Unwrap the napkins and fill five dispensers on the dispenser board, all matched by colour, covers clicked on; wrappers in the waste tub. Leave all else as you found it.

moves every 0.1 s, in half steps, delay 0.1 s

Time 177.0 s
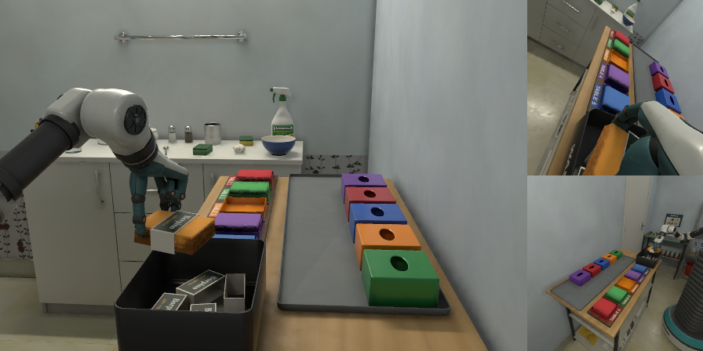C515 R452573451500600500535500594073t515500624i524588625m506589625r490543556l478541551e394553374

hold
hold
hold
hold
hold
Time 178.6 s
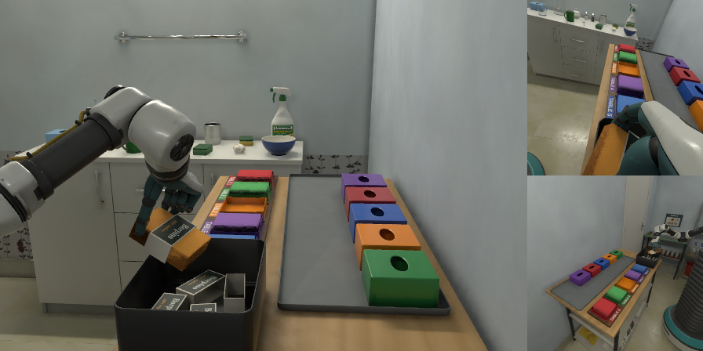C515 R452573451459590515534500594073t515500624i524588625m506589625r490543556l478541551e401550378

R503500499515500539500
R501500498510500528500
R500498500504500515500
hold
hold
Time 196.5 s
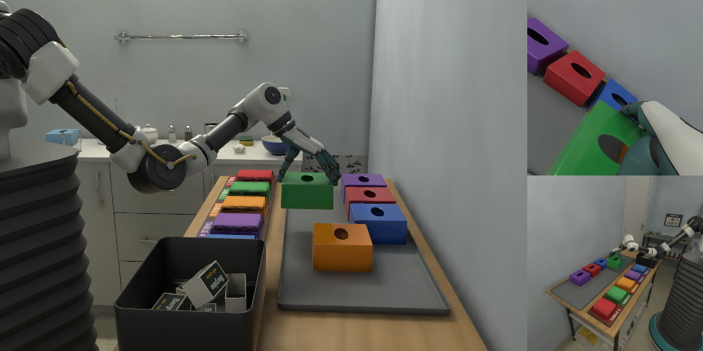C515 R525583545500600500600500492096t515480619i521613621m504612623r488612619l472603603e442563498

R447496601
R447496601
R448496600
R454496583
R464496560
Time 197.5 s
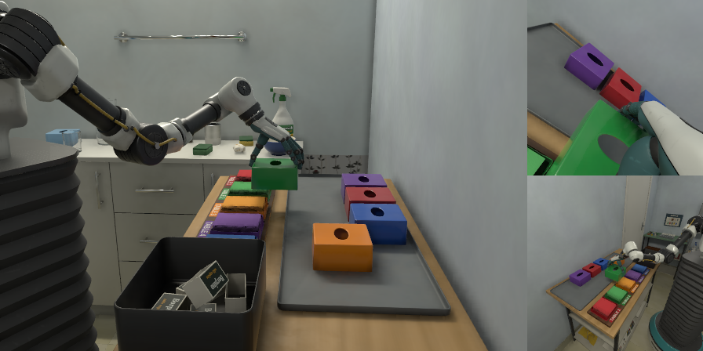C515 R508583580500600500600500492096t515480619i521613621m504612623r488612619l472603603e428556527

hold
hold
R498498499
hold
hold
Rt498523505
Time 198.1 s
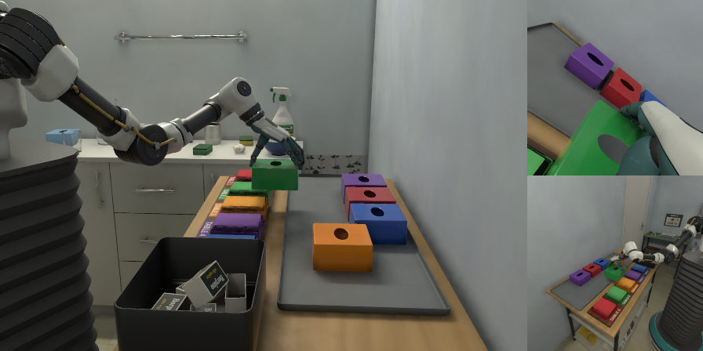C515 R508584580500600500600500492096t515480619i521613621m504612623r488612619l472603603e428556527

hold
B502504500
B506515500
B512530499
B518543499
B522551499
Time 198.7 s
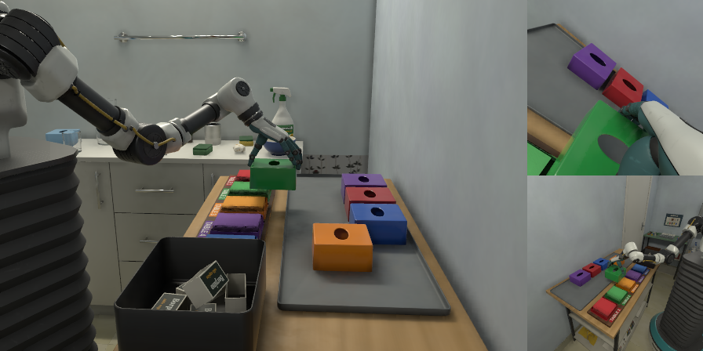C515 R505584584499600500600501492096t515480619i521613621m504612623r488612619l472603603e425556532

B523554499
Rt498522505m500485503 B521550498
B517540499
B511526499
B504511500
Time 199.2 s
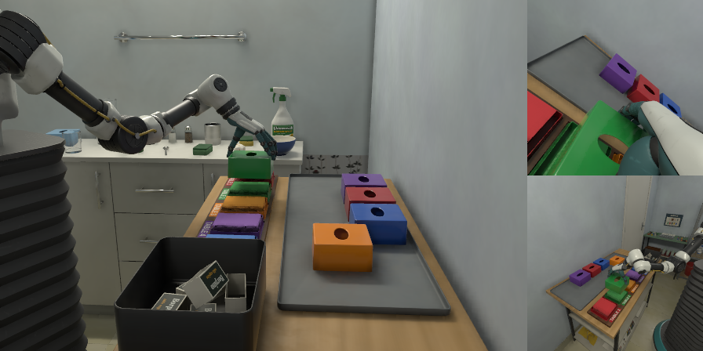C515 R489583609500600499600500491096t515480619i521613621m504612623r488612619l472603603e410556555

hold
hold
hold
hold
hold
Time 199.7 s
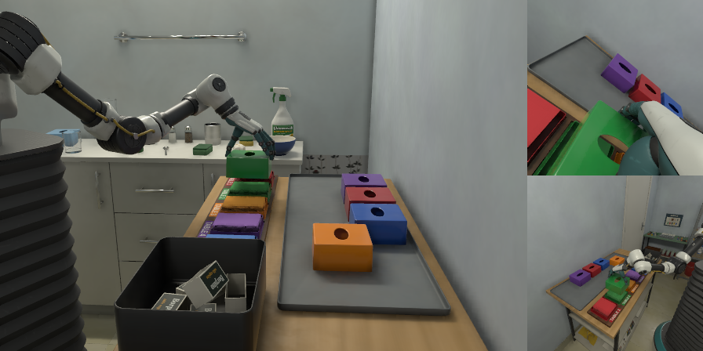C515 R489584609500600500600501491096t515480619i521613621m504612623r488612619l472603603e409556557

Rt498522505i499482505r500494502
hold
hold
R507514497506500506500
R512532501509500511500
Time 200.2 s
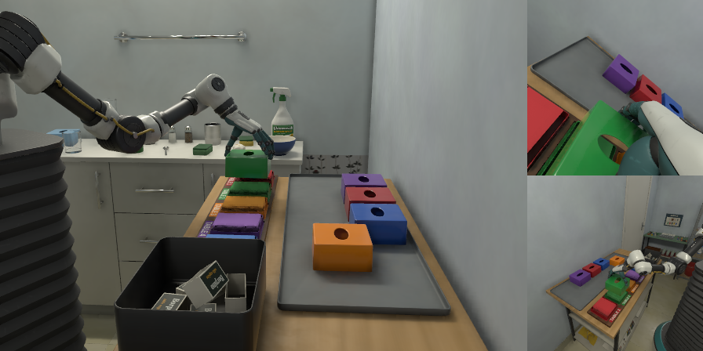C515 R488584610500600500600500491096t515480619i521612621m504611623r488611619l472603603e409556557

R512542501508500510500
R506538499506500506500
R500522500
R498504499502500501500
hold
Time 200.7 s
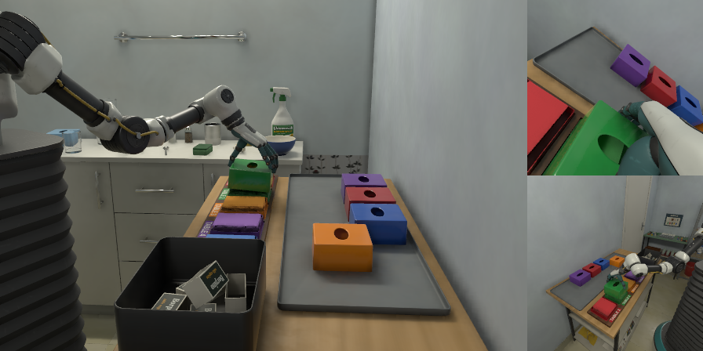C515 R491593610493600505599508491096t515480619i521612621m504611623r488611619l472603603e411556555

Rt497521504m501486502r501494502
R496498499
R494510501
R493520503
R492516502
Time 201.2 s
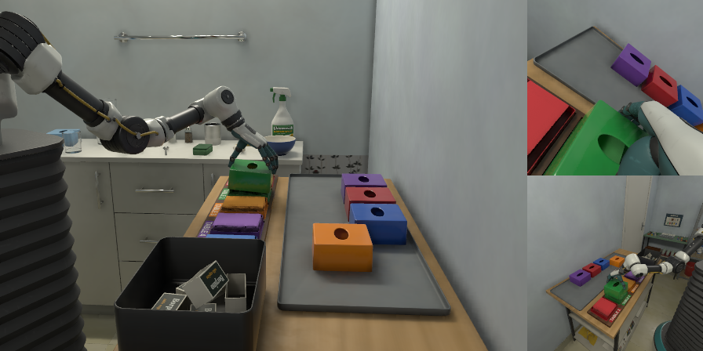C515 R491594610492600506599508491096t515480619i521613621m504612623r488612619l472603603e411556555

R490504501499500497500t496520505m501485503r501492502
R486502500499500490500
R483506501498500482500
R487512501t496522505i499483505r501494502
R494514501
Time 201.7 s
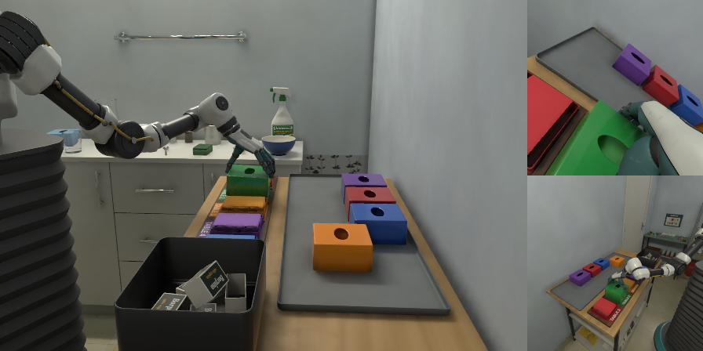C515 R489598611499600505600502491096t515479619i521612621m504611623r488611619l472603603e407559554

R498510499
hold
R498496499
hold
hold
R498502499
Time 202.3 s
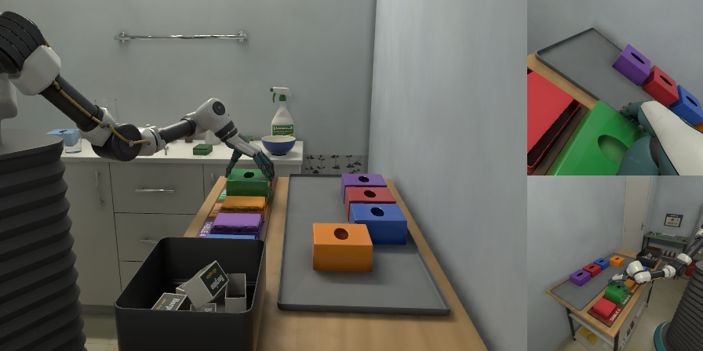C515 R488600611501600504600500491096t514479619i521612621m504611623r488611620l472603603e406560554

R498510499
R498516499
R496518499
R496522499500498500500
R497524498
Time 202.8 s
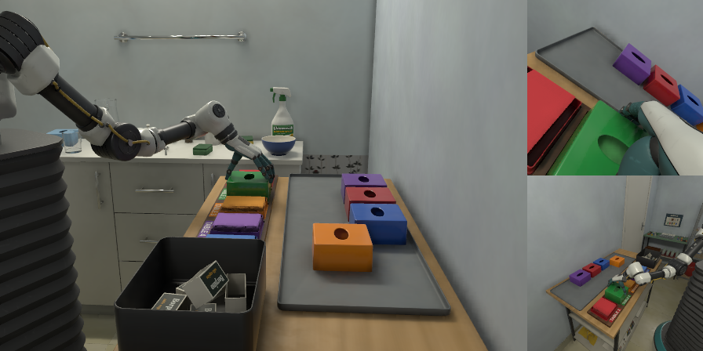C515 R489602611502600505600499491096t514479619i521612621m504611623r488611620l472603603e406560554

R497526498t498521505i499484505r500493502
R497522498t501528506i500481506m500489502r500495502
R497510498
R497496498
R497494498
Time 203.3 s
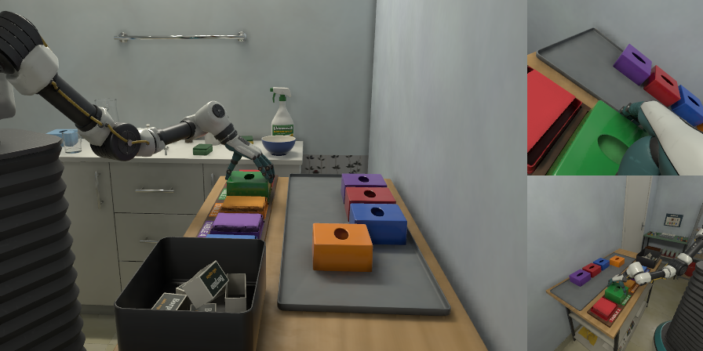C515 R489602611501600505600499492096t516480619i521613621m504612623r488612620l472603603e407560554

Ri499479506r500493502
hold
Rt497526505
hold
R497496501
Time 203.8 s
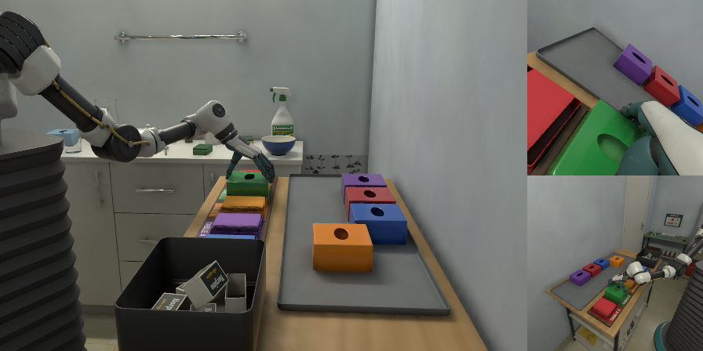C515 R488602611501600504600499492096t517480620i520613621m504612623r487612620l472603603e406561553

Rt496525505i500480506
Rt500512504i500490504m500494501r500497501
Rt500499500i500501500m500501500r500501500
Rt500498498i500502498m500502498r500503498l500502499
Rt499497497i500503497m500504497r500504497l500504497
Rt499493495i500509492m500507494r501507494l499515488
Rt499488491i501513489m500511491r500511492
Rt496493494i501508490m501508493r500508494l499511491
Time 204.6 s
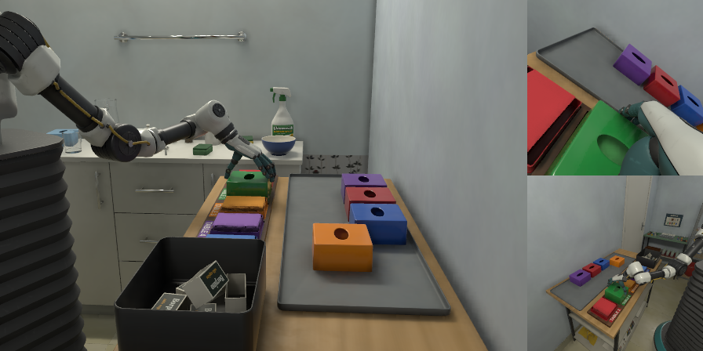C515 R489601611501600505600499492096t517475616i520618619m503617620r487616616l472607600e406560553

Rt498498497i500502497r500505496
Rt499502501i500498501l499504496
Ri500498502l500503497
hold
Rl500501499
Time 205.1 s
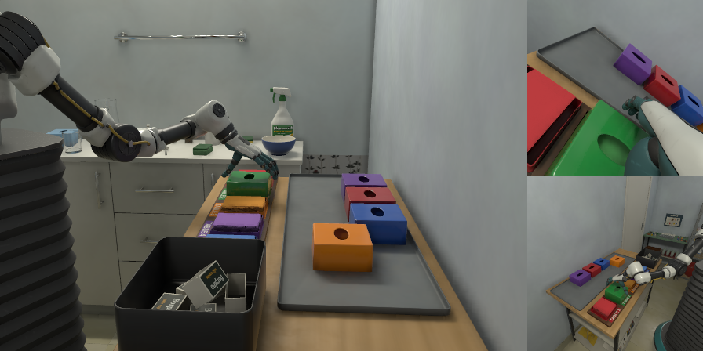C515 R488602611501600505600499492096t515469612i521624611m504624613r488625610l471620590e406560553

R499478494i500500501
R503448488
R517440463
R533456429
R545480400497500501500
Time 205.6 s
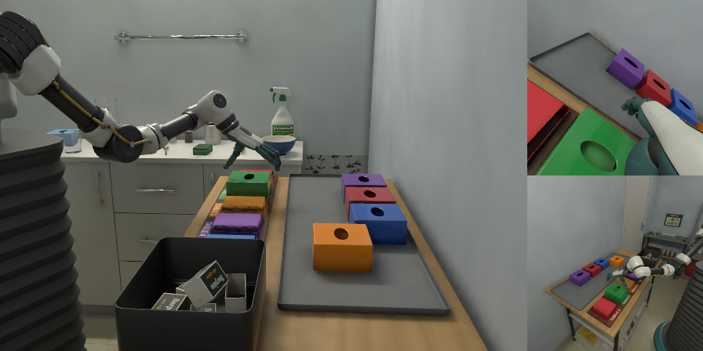C515 R491593606501600505600499492096t515469612i521624612m504624613r488625610l471620589e408561552

R551492392
R552496393
R550496394
R550494394497500501500
R550496394
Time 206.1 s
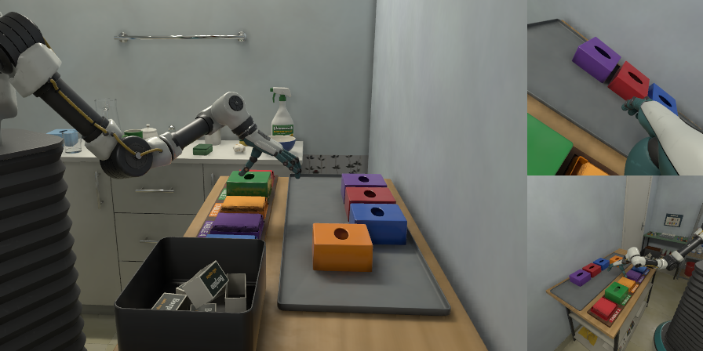C515 R504592578501600504600500492096t515469612i521624612m504624613r488625610l471620589e418565531

R552496393
R550496394
R550494394498500499500
R550496394
R551496395
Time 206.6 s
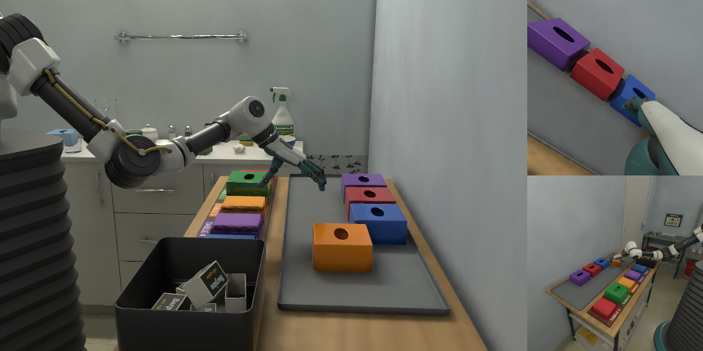C515 R518592550500600502600500493096t515469612i521624612m504625613r488625610l471620589e428561506

R551496392497502501500
R551494392
R552494393
R552496393
R550496394498500499500
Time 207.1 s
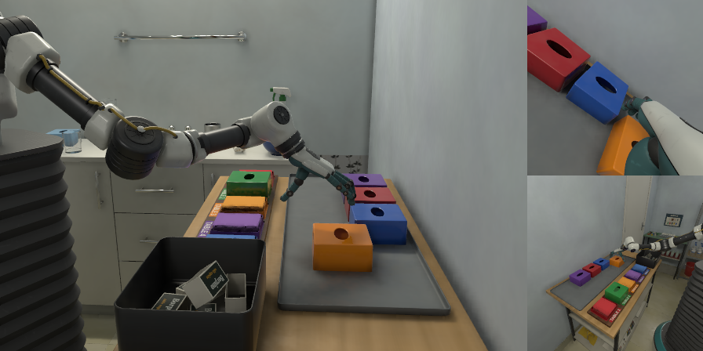C515 R532592522500600501600500492096t515469612i521624612m504625613r488625610l471620589e435549485

R543494406
R534494424
R521496451
R507496478
hold
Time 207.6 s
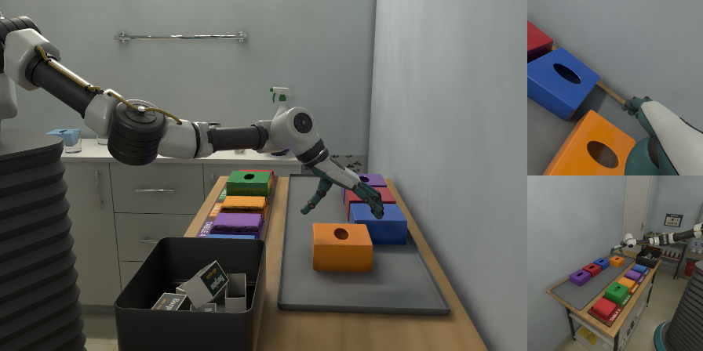C515 R541592503500600501600500492096t515469612i521624612m504625613r488625610l471620589e439540478

hold
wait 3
R496496502
hold
hold
R497498501i500501499m500501500r500501499l500501499
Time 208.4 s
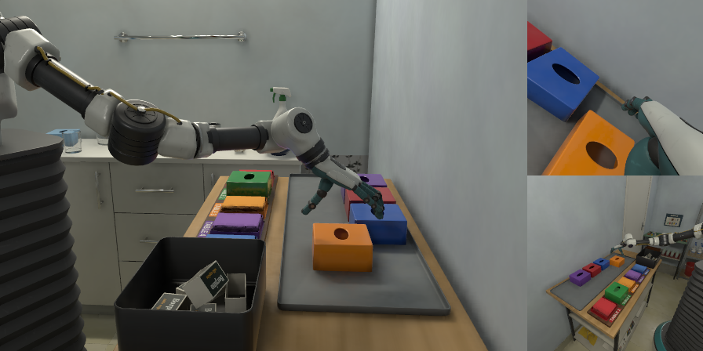C515 R541592503500600500600500492096t515469612i521624612m504625613r488625610l471620589e439540478

R497514501t500499499
R496532499499498502500
R494542501
R496538502
R496534502
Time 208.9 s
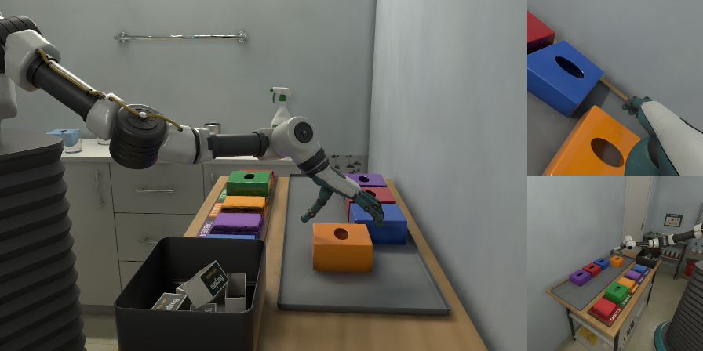C515 R541598503499600500600501493096t515468611i521625612m504625613r487626609l471621588e438543482

R496528499
R496516499
R496504499
hold
hold
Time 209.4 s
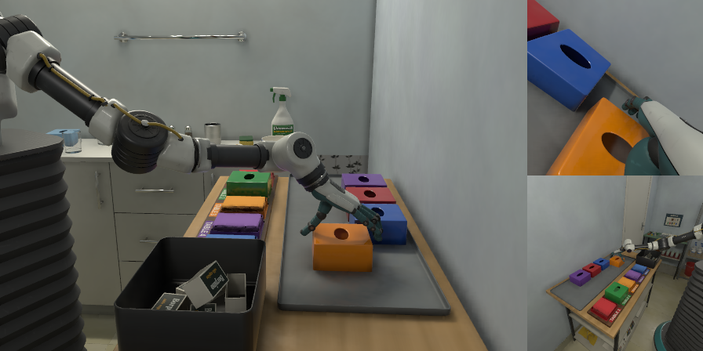C515 R541605503499600500600501493096t515468611i521625612m504625613r487626609l471621588e438546486

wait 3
R496494499
hold
hold
R497496501
Rt500504503i500493505m500493505r500494505l501494506
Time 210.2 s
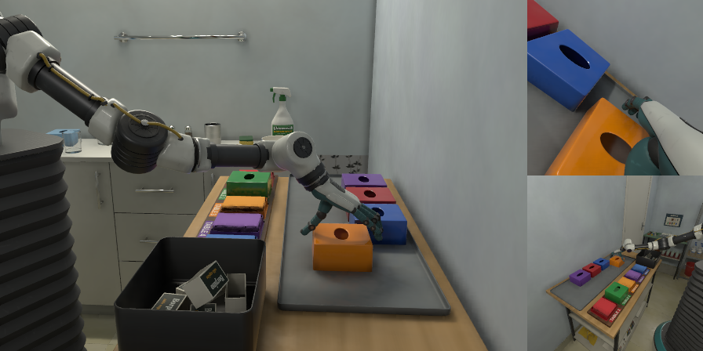C515 R541604503499600500600501493096t515468611i521625612m504625613r487626609l471621588e438546486

Rt500510507i500487509m500487509r500488509l501489510
Rt500511508i500487509m500487509r500488509l501489510
Rt500509506i500488508m500488508r500488508l501489508
Rt500505503i500497501m500500499r500494503l500496503
Rt501507502i500492502m500499498r500497501
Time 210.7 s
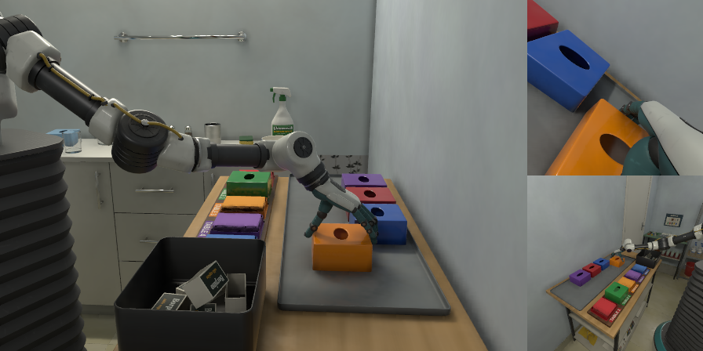C515 R541604503500600500600500493096t515476617i521615620m504613623r488613619l472609599e438546486

Rt501519506i500488503m500497499r500497501
Rt500523507i500486504m500493501r500495501
R496490499t499522507i499482506m500488504r500495502l500498502
R496464499t499527506i499480507m500487504l500495503
R497432501t499529506
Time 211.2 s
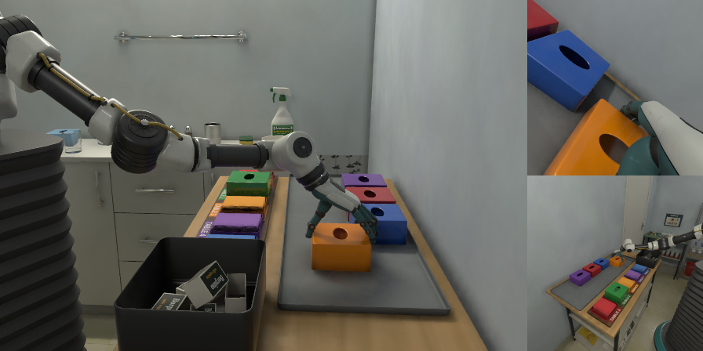C515 R541604503500600500600500493096t516478618i521612620m504611622r487611619l471608600e438546485

R496408502m500490502r501496501
R490402508t498528506i500480506m500489502r501494502
R469420532
R448444559t497526505i500478506m501487502
R432472580500502500500
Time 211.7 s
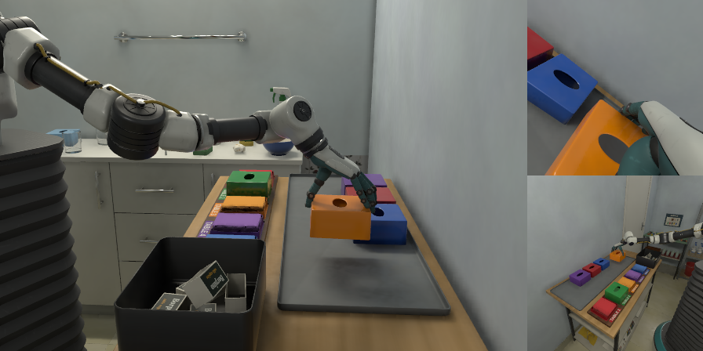C515 R539585505500600500600500493096t516480619i521613621m504612623r487611620l472600605e439535474

R427486591
R425496594t496525505r501492502
R423498597
R424498596
R425498594
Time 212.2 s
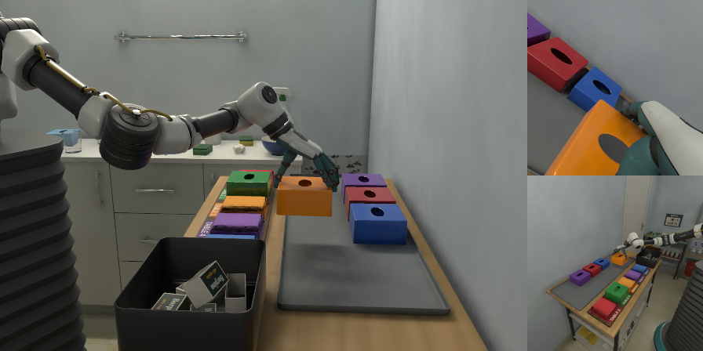C515 R521582528500600500600500492096t516480619i521613621m504612623r488611620l472600605e436543476

R424498596
R427496595
R427496595t495525504
R425498594500500500500
R423498593
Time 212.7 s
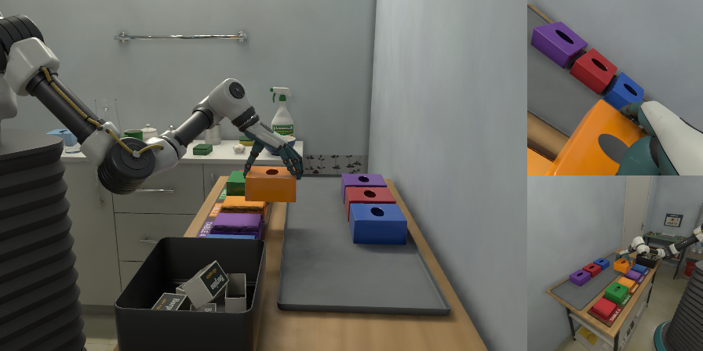C515 R503582553500600500600500492096t516480620i521613620m504612623r488612619l472600605e426563500

R427498591
R438498579t494523504l500502499
R451498559
R472496532
hold
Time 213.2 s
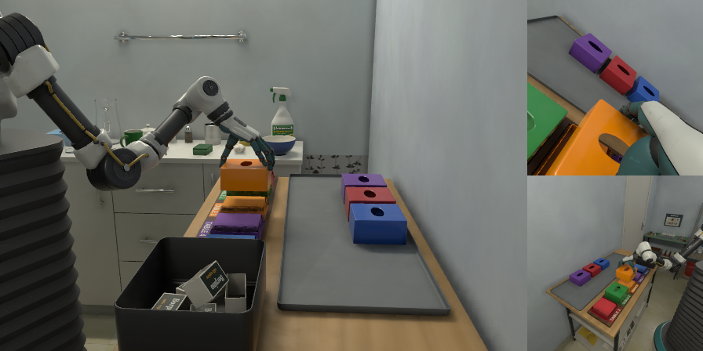C515 R487582574500600500600500491096t515481620i521614620m504613623r488612619l472601604e411571526

hold
hold
hold
hold
Rt496522504r500490503
R497498501
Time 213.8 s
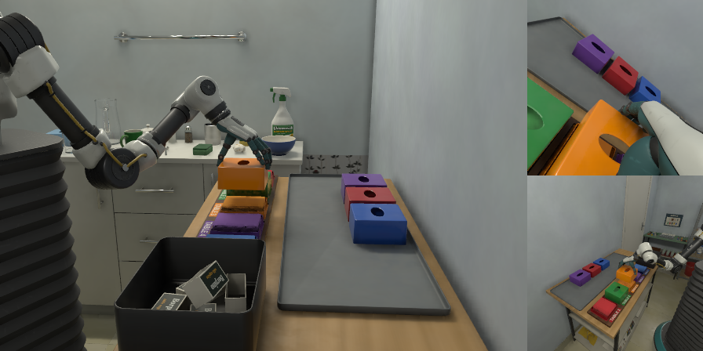C515 R485582576500600500600500492096t514480620i521614620m504612623r488612619l472602604e410571528

hold
hold
hold
R505514496506500509500
R512532493509500516500
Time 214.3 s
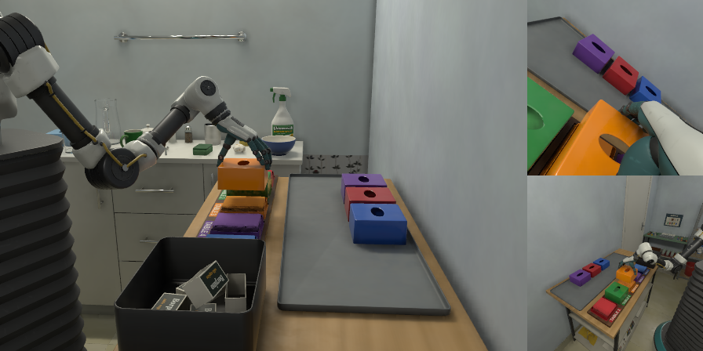C515 R486582576500600500600500492096t514480619i521614620m504612623r488612619l472602604e410571528

R512550493507500514500
R504552498t497521504m501485503
R497534501
R494510501
hold
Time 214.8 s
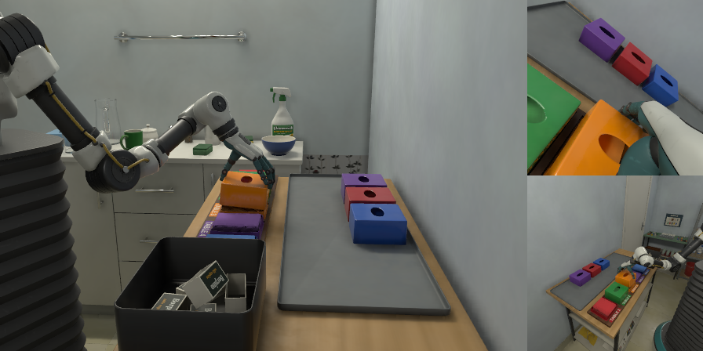C515 R487594575491600504599509492096t514480619i521613620m505612623r488612619l472602604e412571523

hold
hold
Rt497521504i499478506r501489503
R498494499
R498494499
R498494499
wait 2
R497508501
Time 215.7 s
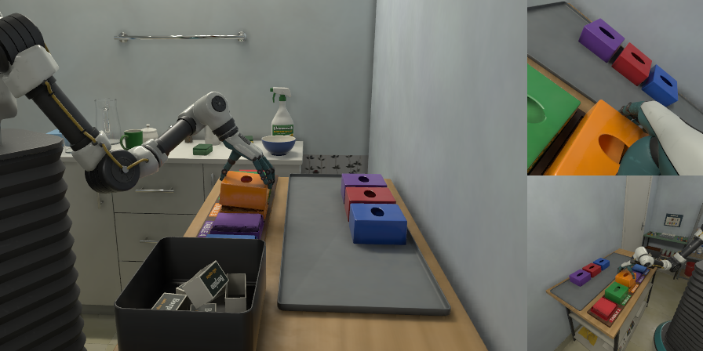C515 R487593575492600504599509492096t515480619i521613621m505612623r488611620l472602604e412571523

R496520502
R492518502
R490506501t497520504i499479506m500486502r500489503
R486502500499502490500
R484506502499502483500
